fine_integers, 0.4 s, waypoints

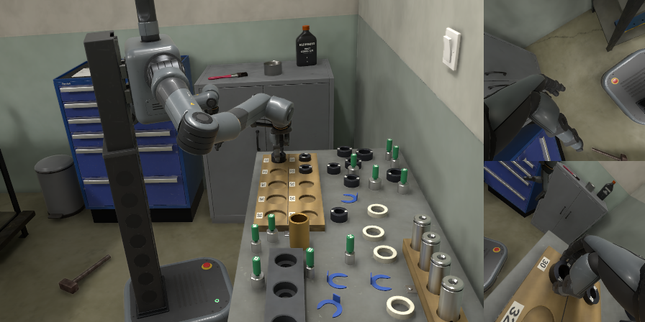R 411 -193 894, -1 0 -100, 34 94 -1, 43, tips 17 16 124, 26 74 124, 6 76 124, -13 42 57. L 239 316 776, -62 9 -78, -78 -5 62, 96, tips 17 13 122, 29 -106 123, 6 -107 125, -18 -107 121. Base. Camera -12 -1564 1543, 19 89 -42, 97 -24 -8
41111,-19348,89384,-5379,-30813,63,4274,1672,1587,12353,2604,7441,12443,560,7581,12445,-1347,4206,5703,23897,31558,77576,18849,-18442,-7509,9600,1694,1268,12195,2906,-10599,12348,560,-10691,12459,-1799,-10702,12099,0,0,0

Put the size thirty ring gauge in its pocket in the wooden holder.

41111,-19348,88784,-5420,-30925,-44,2805,1872,3776,11948,2509,6293,12236,560,6424,12145,-1324,4080,5808,23790,31529,77591,18921,-18352,-7486,9600,1694,1268,12195,2906,-10599,12348,560,-10691,12459,-1799,-10702,12099,0,0,1
